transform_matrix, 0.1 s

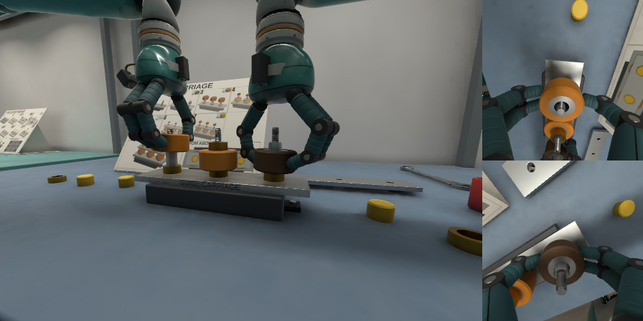R 426 43 60, 0 -1 -100, -49 -87 1, 50, tips 0 -36 134, 12 30 130, -12 32 131. L 427 217 85, -2 -6 -100, 100 1 -3, 50, tips 0 34 134, 12 -33 132, -12 -34 134. Base. Camera 183 25 102, 95 27 -14, 27 -96 0
right matrix: 0.871 -0.490 0.001 0.426 -0.490 -0.871 -0.008 0.043 0.005 0.006 -1.000 0.060; gripper: 0.050; thumb: 0.000 -0.036 0.134; index: 0.012 0.030 0.130; middle: -0.012 0.032 0.131
left matrix: -0.017 1.000 -0.025 0.427 0.998 0.015 -0.065 0.217 -0.064 -0.026 -0.998 0.085; gripper: 0.050; thumb: 0.000 0.034 0.134; index: 0.012 -0.033 0.132; middle: -0.012 -0.034 0.134
base: 0.000 0.000 0.000

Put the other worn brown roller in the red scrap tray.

right matrix: 0.871 -0.490 0.001 0.426 -0.490 -0.871 -0.007 0.044 0.004 0.006 -1.000 0.061; gripper: 0.035; thumb: 0.000 -0.025 0.131; index: 0.012 0.023 0.128; middle: -0.012 0.024 0.128
left matrix: -0.017 1.000 -0.025 0.427 0.998 0.015 -0.066 0.217 -0.065 -0.026 -0.998 0.080; gripper: 0.035; thumb: 0.000 0.024 0.131; index: 0.012 -0.026 0.131; middle: -0.012 -0.027 0.132
